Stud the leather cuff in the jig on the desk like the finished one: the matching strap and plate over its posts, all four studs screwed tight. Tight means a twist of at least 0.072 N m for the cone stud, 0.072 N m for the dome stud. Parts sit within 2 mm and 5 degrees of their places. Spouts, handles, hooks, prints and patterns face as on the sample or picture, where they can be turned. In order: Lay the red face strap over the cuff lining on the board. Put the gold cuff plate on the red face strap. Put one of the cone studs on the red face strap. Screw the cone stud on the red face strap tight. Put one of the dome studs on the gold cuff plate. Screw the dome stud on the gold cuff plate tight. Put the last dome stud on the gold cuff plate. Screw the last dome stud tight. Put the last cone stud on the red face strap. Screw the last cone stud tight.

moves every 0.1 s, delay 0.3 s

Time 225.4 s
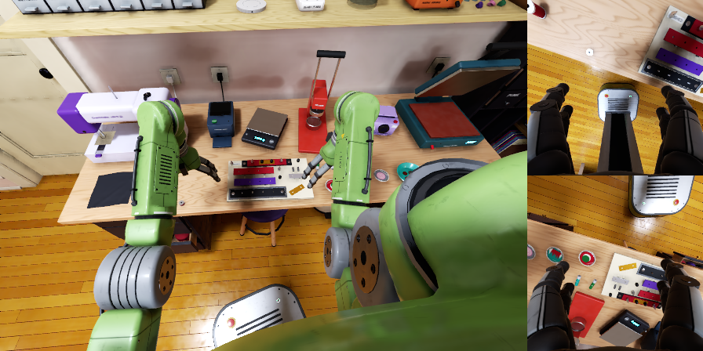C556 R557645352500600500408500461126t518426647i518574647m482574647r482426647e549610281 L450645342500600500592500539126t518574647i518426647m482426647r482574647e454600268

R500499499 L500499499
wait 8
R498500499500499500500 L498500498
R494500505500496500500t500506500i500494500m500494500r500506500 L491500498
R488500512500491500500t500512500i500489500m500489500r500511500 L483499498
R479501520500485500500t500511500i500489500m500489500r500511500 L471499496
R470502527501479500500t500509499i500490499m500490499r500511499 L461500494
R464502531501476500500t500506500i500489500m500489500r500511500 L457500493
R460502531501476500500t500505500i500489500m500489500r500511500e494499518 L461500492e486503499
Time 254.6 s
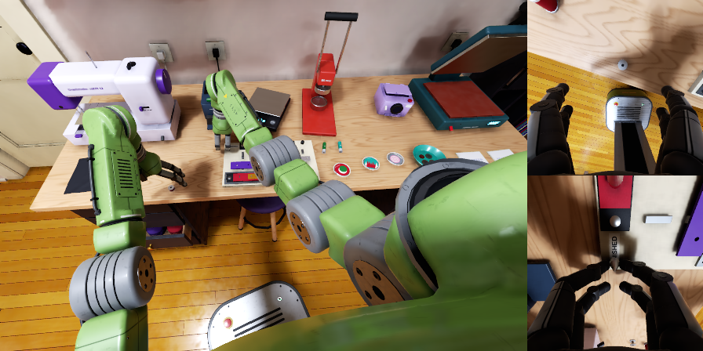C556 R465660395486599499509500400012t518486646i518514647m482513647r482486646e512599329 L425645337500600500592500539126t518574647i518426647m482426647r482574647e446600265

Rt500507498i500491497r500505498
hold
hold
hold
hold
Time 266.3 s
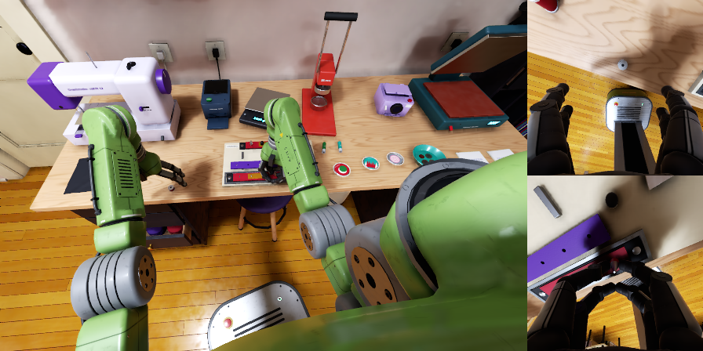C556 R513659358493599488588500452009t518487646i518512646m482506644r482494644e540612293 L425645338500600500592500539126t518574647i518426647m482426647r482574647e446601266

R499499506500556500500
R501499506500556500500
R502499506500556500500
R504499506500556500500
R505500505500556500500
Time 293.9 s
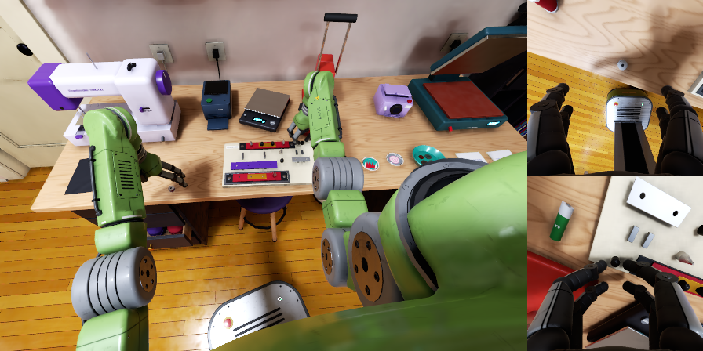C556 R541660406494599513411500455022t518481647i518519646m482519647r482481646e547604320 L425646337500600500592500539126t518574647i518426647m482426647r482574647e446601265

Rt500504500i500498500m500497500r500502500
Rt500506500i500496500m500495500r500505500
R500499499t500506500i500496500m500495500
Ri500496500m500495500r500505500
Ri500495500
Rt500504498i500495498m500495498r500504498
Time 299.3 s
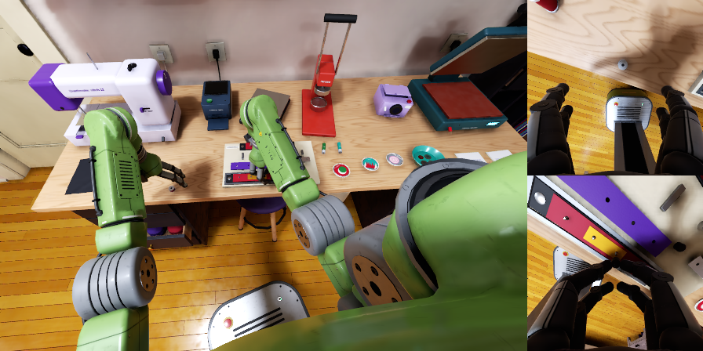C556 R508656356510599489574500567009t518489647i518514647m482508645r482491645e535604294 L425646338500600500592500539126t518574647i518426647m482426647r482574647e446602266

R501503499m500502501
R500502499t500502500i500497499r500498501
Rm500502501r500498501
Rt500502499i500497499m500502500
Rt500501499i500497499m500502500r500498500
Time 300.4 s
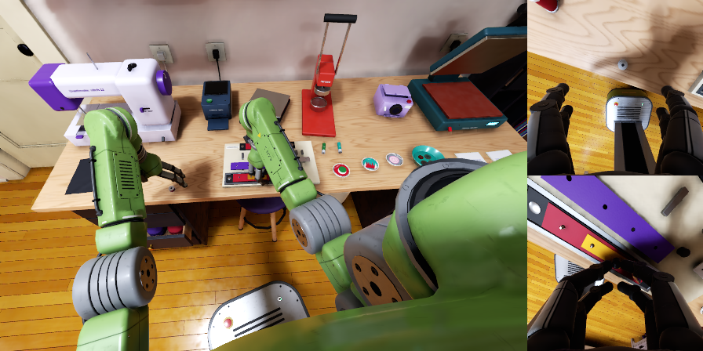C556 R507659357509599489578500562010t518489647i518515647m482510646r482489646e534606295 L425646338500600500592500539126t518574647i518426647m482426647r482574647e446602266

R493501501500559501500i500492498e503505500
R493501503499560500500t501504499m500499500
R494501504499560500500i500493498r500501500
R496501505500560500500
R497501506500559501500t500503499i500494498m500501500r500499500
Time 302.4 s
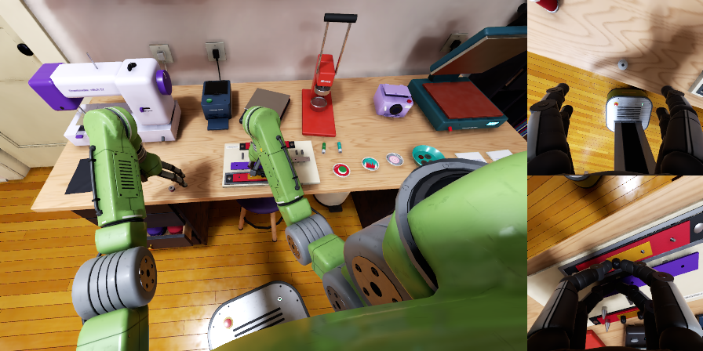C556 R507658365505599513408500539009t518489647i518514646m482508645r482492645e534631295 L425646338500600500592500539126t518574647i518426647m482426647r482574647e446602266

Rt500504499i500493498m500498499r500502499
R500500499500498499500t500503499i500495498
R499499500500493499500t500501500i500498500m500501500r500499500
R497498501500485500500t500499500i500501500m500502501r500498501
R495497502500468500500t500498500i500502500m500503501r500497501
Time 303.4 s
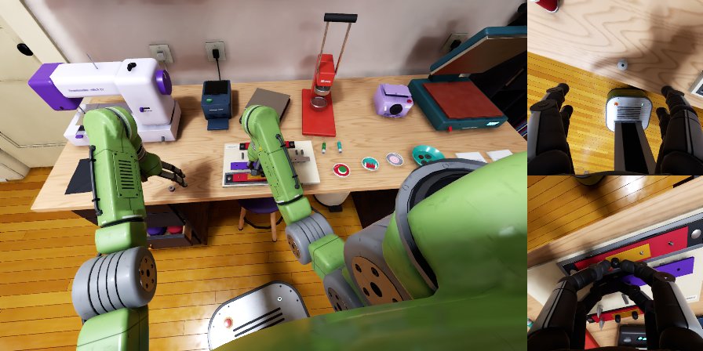C556 R505658365502599513401500514013t519487647i518516646m482510646r482489646e534629294 L425646338500600500592500539126t518574647i518426647m482426647r482574647e446602266

R495499494500442500500i500498500m500503501r500498501
R496499493500442500500
R498500492500442500500i500499500
R499499491500441500500
R501499491500441500500
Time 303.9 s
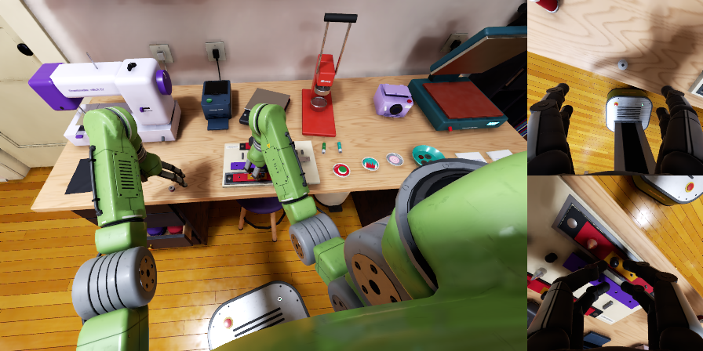C556 R501657363488599507452500412020t518482646i518518647m482516646r482483647e536625293 L425646338500600500592500539126t518574647i518426647m482426647r482574647e446602266

R502499492500442500500
R504500493500442500500
R505499494500441501500
R507500494500441501500
R507502496501444500500
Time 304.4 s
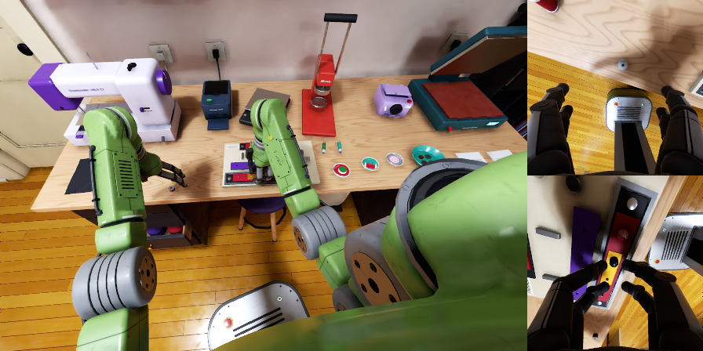C556 R501657359488599493547500412020t518482646i518518647m482517646r482483647e536617294 L425646338500600500592500539126t518574647i518426647m482426647r482574647e446602266

R506503498501454500500
R505503499500466500500
R503502499500482500500
hold
R500500499501499500500i500501500
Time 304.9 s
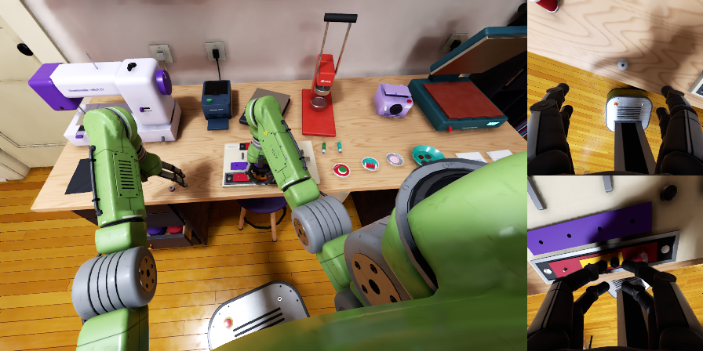C556 R504658356499599486600500495020t518482646i518517647m482517646r482483647e535607295 L425646338500600500592500539126t518574647i518426647m482426647r482574647e446602266

hold
hold
R501499500500501500500t500502500i500497500m500498500r500503500
R501499500500503500500t500505500i500495500m500495500r500505500
R500500499500506500500i500495500r500505500
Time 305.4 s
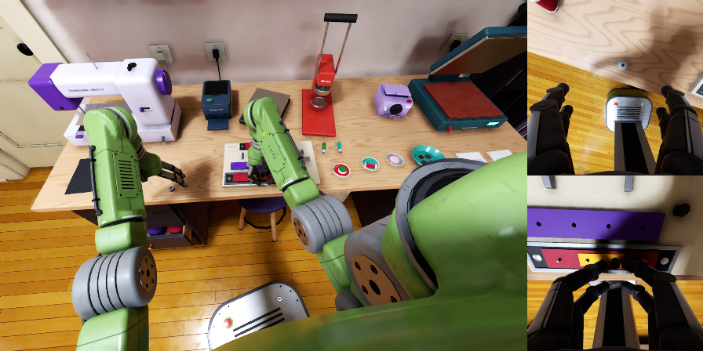C556 R505659356502599487599500512019t518482646i518517647m482517646r482483647e535606295 L425646338500600500592500539126t518574647i518426647m482426647r482574647e446602266

R499500499500511500500t500504500m500496500
R497499499500524500500t500502499i500495498m500496498r500505498
R495499500500539500500t500506497i500490496m500492496r500509496
R494500502500550500500t500507497i500488495m500491496r500510496
R494499503500556500500t500508497m500492497r500508497
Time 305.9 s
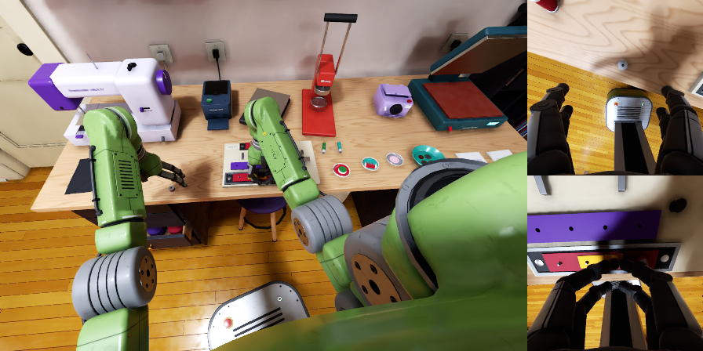C556 R505659357500599486600500502012t518486647i518514647m482512647r482488647e535607295 L425646338500600500592500539126t518574647i518426647m482426647r482574647e446602266

R495499504500559500500
R496499505500559501500
R497499506500559501500
R499499507500559500500
R500499507500559500500
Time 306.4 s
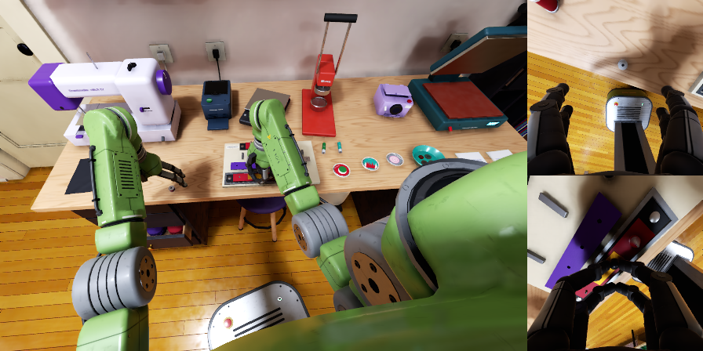C556 R501659358489599492562500421010t518487646i518512646m482507644r482494644e536616294 L425646338500600500592500539126t518574647i518426647m482426647r482574647e446602266

R502500507500559500500
R504500506500559500500
R505499505500559500500
R507499503499559500500
R507499502499559500500
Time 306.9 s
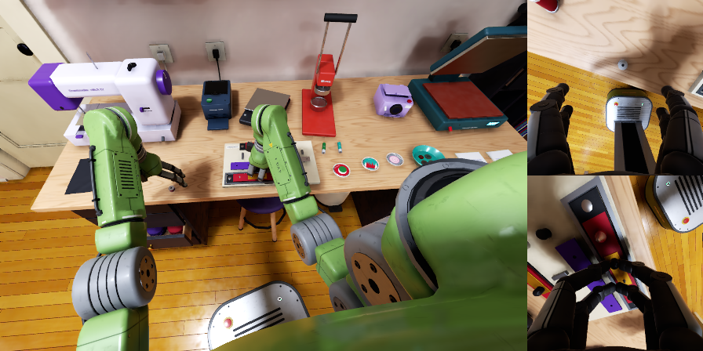C556 R501659363487599506457500410009t518487646i518512646m482507644r482494644e537626293 L425646338500600500592500539126t518574647i518426647m482426647r482574647e446602266

R507499500500560500500e496500503
R508499499500558500500
R507499498500550500500
R505499497500540500500
R503499498500523500500
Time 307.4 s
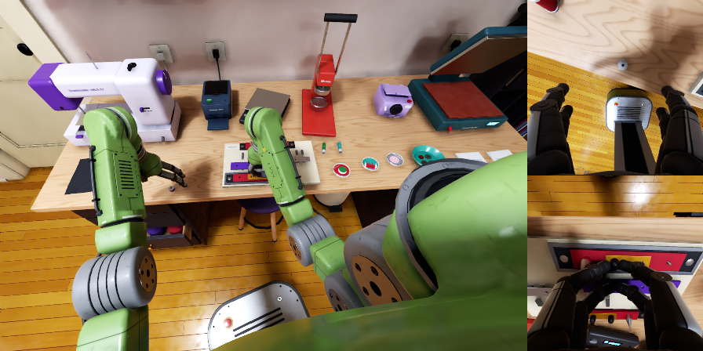C556 R504659365500599514400500499009t518487646i518512646m482507644r482494644e535630293 L425646338500600500592500539126t518574647i518426647m482426647r482574647e446602266

R501499499
hold
hold
R500498499500494500500t500504499i500494498m500497499r500503499
R499496500500485500500t500499500i500499500m500499500r500501500
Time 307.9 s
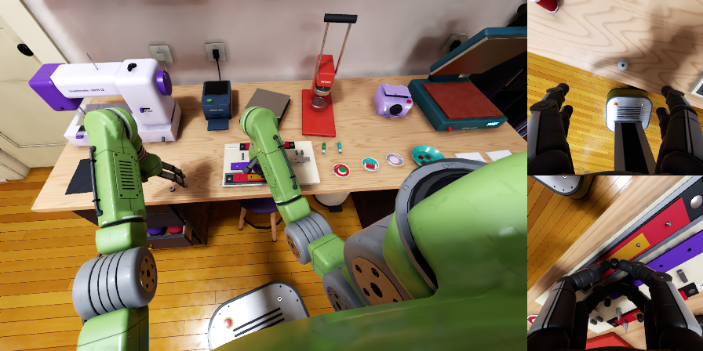C556 R507659364508599512417500555009t518487646i518512646m482507644r482494644e534630295 L425646338500600500592500539126t518574647i518426647m482426647r482574647e446602266

R496495500500467500500i500501500m500501500r500499500
R494495500500450500500t500499500i500502500m500502500r500498500
R493497500500443500500t500498500i500503500m500502500r500498500
R493499499500442500500t500497500i500504500m500506501r500493501
R493499497500441500500m500507501r500492501
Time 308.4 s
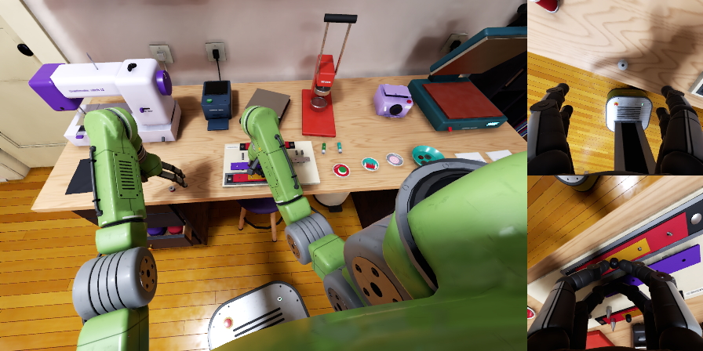C556 R506658365505599513405500532011t518486646i518512647m482507644r482493645e534629294 L425646338500600500592500539126t518574647i518426647m482426647r482574647e446602266

R494499495500441501500m500507501r500493501
R495499493500441501500m500504501r500495501
R496499492501442500500i500501500m500503501
R498499492501442500500
R499500492500441500500
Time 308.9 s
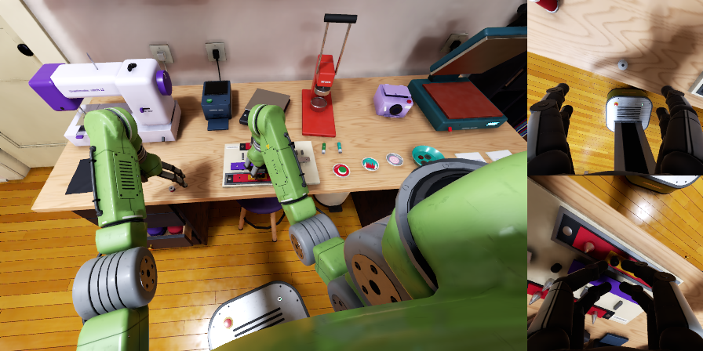C556 R501658364489599508437499423018t518483646i518517646m482515645r482485646e536625293 L425646338500600500592500539126t518574647i518426647m482426647r482574647e446602266

R501499492500441500500
R503499492500441500500
R504499492501441500500
R505500493501441500500
R507501495500441500500
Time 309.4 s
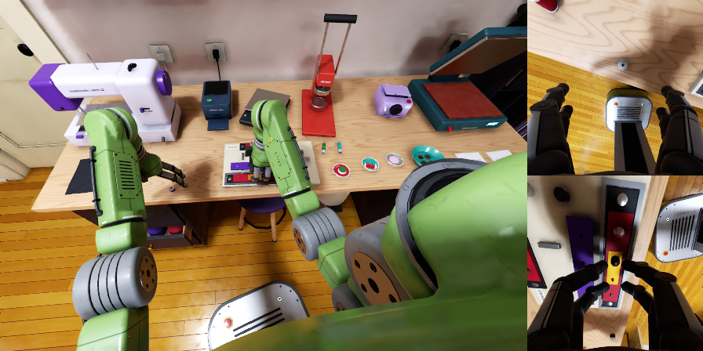C556 R500658360487599496530500405019t518483646i518517647m482517646r482483646e537618294 L425646338500600500592500539126t518574647i518426647m482426647r482574647e446602266

R507501497500443500500
R506502498500453500500
R505504499500467500500
R503502499500482500500
R501500499
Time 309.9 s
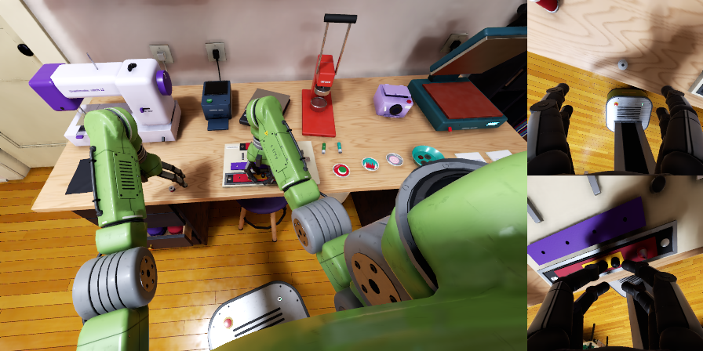C556 R504658357498599486599500484019t518483646i518517647m482517646r482483646e535607295 L425646338500600500592500539126t518574647i518426647m482426647r482574647e446602266

hold
hold
R500499499501501500500t500502500i500497500m500498500r500502500
R500499499501502500500t500504500i500495500m500496500r500504500
R500500499500505500500t500504500r500504500
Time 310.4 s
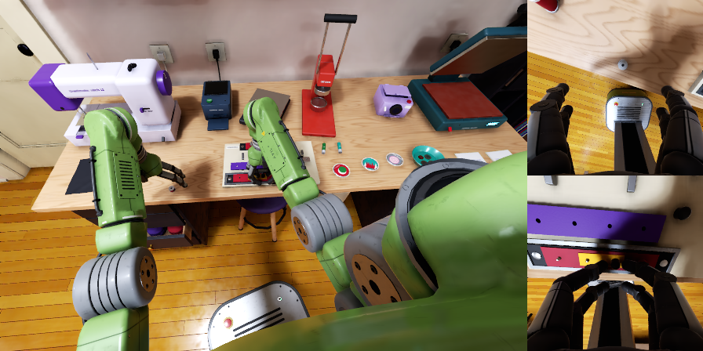C556 R505659357502599486599500516019t518483646i518517647m482517646r482483646e535605295 L425646338500600500592500539126t518574647i518426647m482426647r482574647e446602266

R499500499500511500500t500504500i500496500m500496500r500504500
R497499500500525501500t500502499i500496498m500497499r500503499
R495499500500539501500t500505498i500491496m500493497r500507497
R494499501500550500500t500506497i500488495m500491496r500509496
R494500502500556500500i500490496m500493497
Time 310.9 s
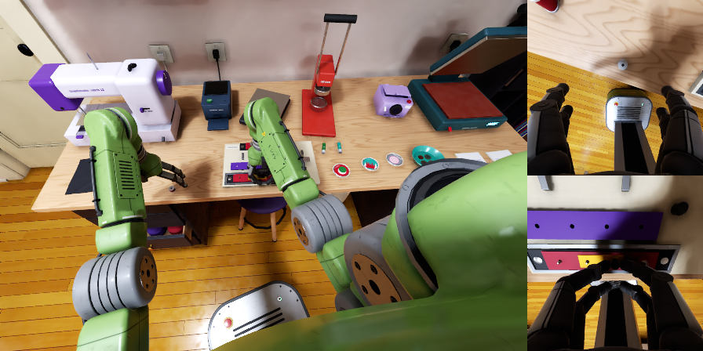C556 R505659357501599486600500507012t518487647i518514647m482513646r482487646e535606295 L425646338500600500592500539126t518574647i518426647m482426647r482574647e446602266

R494499504500559500500t500508497i500489496m500495498r500505498
R495499505500559500500
R497499506500559500500
R498500506500559500500
R500500507500559501500
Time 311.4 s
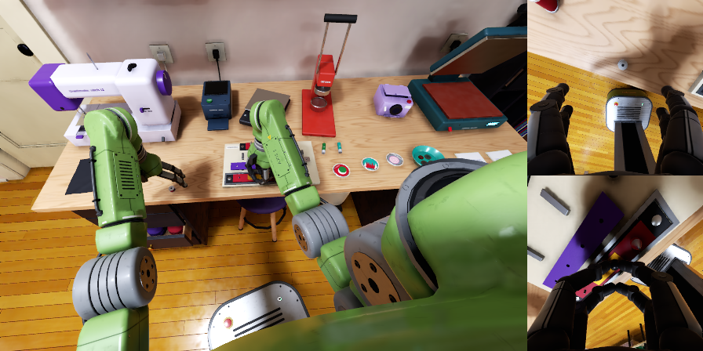C556 R501659358490599491565500424009t518487646i518513646m482507643r482494644e536616294 L425646338500600500592500539126t518574647i518426647m482426647r482574647e446602266

R502500507500559501500
R503500506500559500500
R504500505499559500500
R506500504499559500500
R507500503500559500500
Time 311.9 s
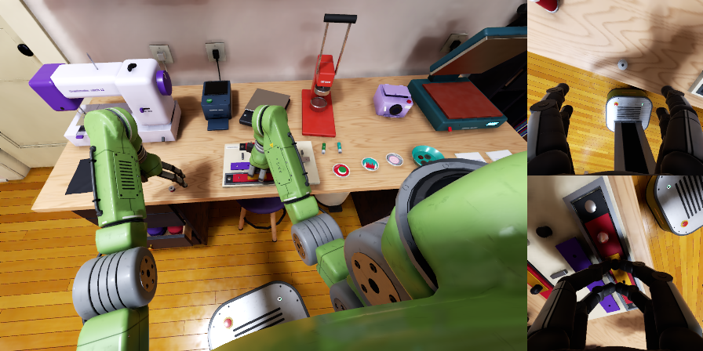C556 R501659363487599506461500408009t518488646i518513646m482507643r482494644e537626293 L425646338500600500592500539126t518574647i518426647m482426647r482574647e446602266

R508499501500559500500
R508499500500559500500
R507500499500554500500
R506500498500547500500
R504500497500528500500
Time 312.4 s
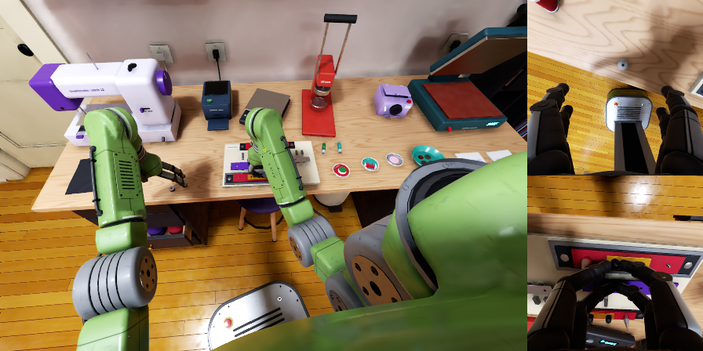C556 R504659365499599514400500494009t518488646i518513646m482507643r482494644e535630293 L425646338500600500592500539126t518574647i518426647m482426647r482574647e446602266

hold
R501500499500501500500
R501500500
R501500500500499500500t500505498i500491497m500497499r500503499
R500498500500494500500t500502500i500497499m500499500r500501500
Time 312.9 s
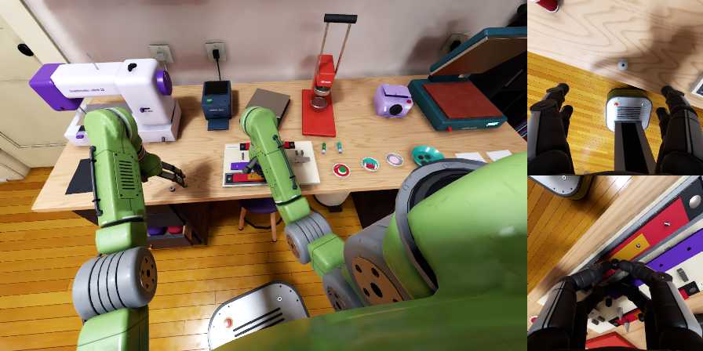C556 R507659364508599511418500557008t518488646i518513646m482507643r482494644e534630295 L425646338500600500592500539126t518574647i518426647m482426647r482574647e446602266

R499496500500486500500t500499500i500501500m500501500r500499500
R497496501501468500500t500499500i500501500m500501500r500499500
R494496501501450500500t500498500i500502500m500502500r500498500
R493497500500442500500t500497500i500503500m500503500r500497500
R492498498500441500500m500504501r500495501
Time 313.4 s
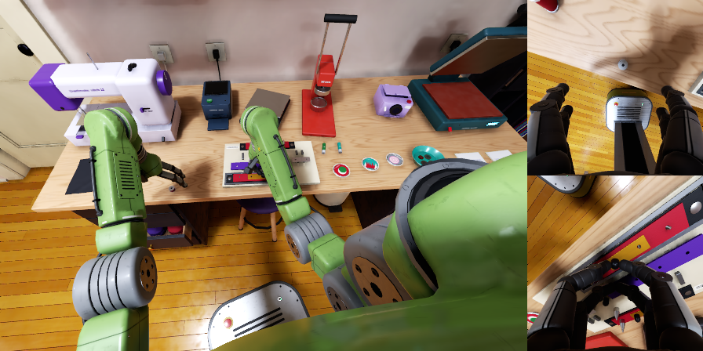C556 R507659365507599512413500549010t518487646i518513647m482507644r482493644e534629295 L425646338500600500592500539126t518574647i518426647m482426647r482574647e446602266

R493499496500441500500t500498500i500502500m500506502r500494502
R494499496500442500500t500498500m500506502r500494502
R495499494500441500500i500501500m500505502r500495502
R496499493501441500500
R498499492501441500500m500502501
